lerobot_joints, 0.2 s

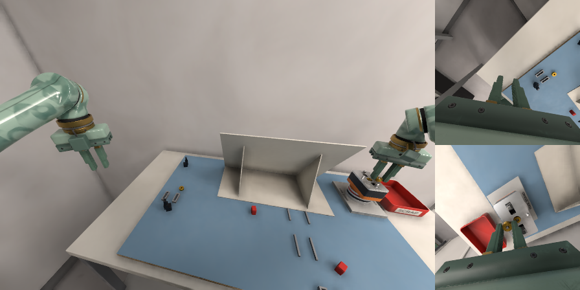R joints 98 73 -80 59 -135 119 163, 473 -628 133, 0 0 -100, 60 80 0, 19. L joints 99 41 -69 76 140 -143 -76, 576 298 209, 0 0 -100, 25 -97 0, 20. Torso joints 282. Base. Head -8 31. Camera 178 -12 491, 85 -12 -52, -14 -99 0
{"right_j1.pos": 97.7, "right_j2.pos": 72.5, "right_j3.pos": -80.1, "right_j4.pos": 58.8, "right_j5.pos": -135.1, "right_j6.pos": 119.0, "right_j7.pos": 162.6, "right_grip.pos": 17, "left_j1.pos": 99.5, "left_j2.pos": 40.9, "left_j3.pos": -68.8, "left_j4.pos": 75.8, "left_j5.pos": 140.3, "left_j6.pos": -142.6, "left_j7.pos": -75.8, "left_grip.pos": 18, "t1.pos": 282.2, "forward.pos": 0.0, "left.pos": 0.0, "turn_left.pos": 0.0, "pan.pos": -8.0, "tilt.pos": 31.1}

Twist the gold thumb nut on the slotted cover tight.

{"right_j1.pos": 97.7, "right_j2.pos": 72.6, "right_j3.pos": -80.2, "right_j4.pos": 58.8, "right_j5.pos": -135.1, "right_j6.pos": 119.0, "right_j7.pos": 162.6, "right_grip.pos": 31, "left_j1.pos": 99.5, "left_j2.pos": 40.9, "left_j3.pos": -68.8, "left_j4.pos": 75.8, "left_j5.pos": 140.3, "left_j6.pos": -142.6, "left_j7.pos": -75.8, "left_grip.pos": 18, "t1.pos": 282.1, "forward.pos": 0.0, "left.pos": 0.1, "turn_left.pos": 0.0, "pan.pos": -8.0, "tilt.pos": 31.1}
